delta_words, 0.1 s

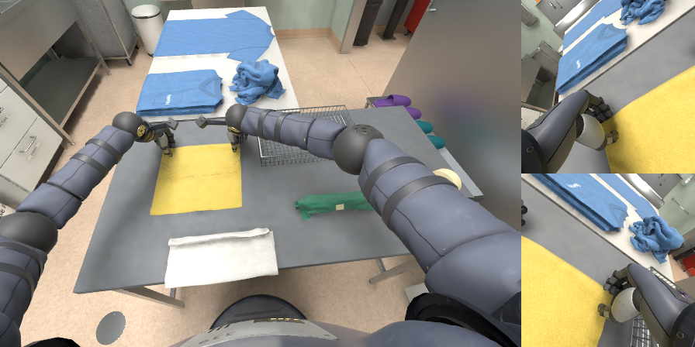R -96 584 549, -6 100 -6, -11 5 99, 26, tips 15 26 124, 21 68 125, 4 67 125, -13 68 121, -28 70 109. L -322 586 529, 8 100 -3, 11 -4 -99, 26, tips 15 -26 125, 21 -67 125, 4 -67 124, -13 -68 122, -27 -70 109. Base. Head -6 54. Camera 1441, 0 81 58, 100 0 0

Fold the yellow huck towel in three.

R left 1 up 4 away 2 tipaway 0 open 1t500500500i500500500m500500501r500500500l500500500 L down 4 near 1 tipaway 0 open 1t500499499i500500500m500498502r500500499l500500500 B500500500 E499500
